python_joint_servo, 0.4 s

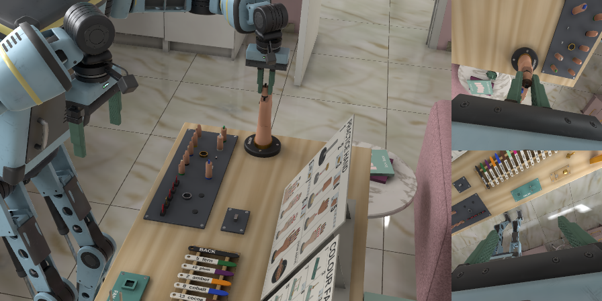R joints 125 59 -78 106 -70 115 -128, 401 -321 430, 0 0 -100, 0 -100 0, 110. L joints 87 56 -67 96 81 -99 -42, 491 357 211, 0 0 -100, -98 -19 0, 17. Torso joints 488. Base. Camera 1004 -1190 1100, -31 77 -56, 92 39 3
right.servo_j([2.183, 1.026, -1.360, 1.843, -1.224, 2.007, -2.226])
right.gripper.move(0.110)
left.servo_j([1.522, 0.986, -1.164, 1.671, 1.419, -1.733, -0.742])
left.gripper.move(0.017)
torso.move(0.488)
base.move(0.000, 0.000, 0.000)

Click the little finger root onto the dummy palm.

left.servo_j([1.507, 0.981, -1.171, 1.666, 1.410, -1.722, -0.742])
left.gripper.move(0.000)
